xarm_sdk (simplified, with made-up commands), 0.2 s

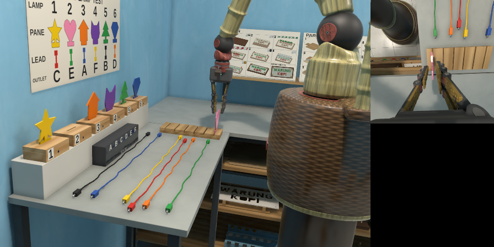R 425 -323 127, 0 0 -100, 100 2 0, 22. Base. Camera 206 1171 471, 23 -94 -27, -97 -25 6
arm.set_servo_cartesian([424.7, -322.6, 127.0, -179.9, 0.3, 91.0])
arm.set_gripper_position(142)
base.move(0.0, 0.0, 0.0)

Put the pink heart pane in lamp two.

arm.set_servo_cartesian([424.4, -322.4, 99.9, -180.0, 0.4, 91.0])
